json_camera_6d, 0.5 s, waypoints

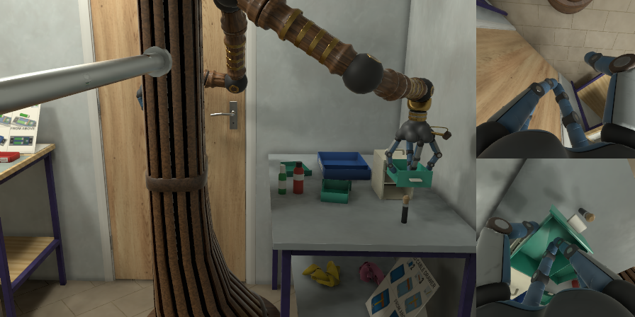R 617 38 1639, -1 96 29, -100 -2 4, 97, tips 0 -57 178, 7 0 182, 0 59 179, -6 0 182. L -410 -189 2194, 1 96 28, -1 28 -96, 150, tips 0 85 178, 8 0 181, 0 -85 179, -4 0 181. Base. Camera 1460, -1 -96 -28
{"right": {"position": [0.617, 0.038, 1.639], "rotation": [-0.039, 0.287, -0.957, -0.999, -0.018, 0.035], "gripper": 0.097, "thumb": [0.000, -0.057, 0.178], "index": [0.007, 0.000, 0.182], "middle": [0.000, 0.059, 0.179], "ring": [-0.006, 0.000, 0.182]}, "left": {"position": [-0.410, -0.189, 2.194], "rotation": [1.000, -0.002, -0.012, -0.011, 0.278, -0.961], "gripper": 0.150, "thumb": [0.000, 0.085, 0.178], "index": [0.008, 0.000, 0.181], "middle": [0.000, -0.085, 0.179], "ring": [-0.004, 0.000, 0.181]}, "base": [0.000, 0.000, 0.000]}

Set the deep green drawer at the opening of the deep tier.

{"right": {"position": [0.619, 0.132, 1.671], "rotation": [-0.042, 0.289, -0.956, -0.999, -0.011, 0.041], "gripper": 0.082, "thumb": [0.000, -0.022, 0.165], "index": [-0.047, 0.000, 0.136], "middle": [0.000, 0.008, 0.156], "ring": [0.047, 0.000, 0.136]}, "left": {"position": [-0.410, -0.190, 2.194], "rotation": [1.000, 0.004, -0.018, -0.018, 0.276, -0.961], "gripper": 0.151, "thumb": [0.000, 0.085, 0.178], "index": [-0.044, 0.000, 0.135], "middle": [0.000, -0.085, 0.179], "ring": [0.046, 0.000, 0.135]}, "base": [0.000, 0.000, 0.000]}
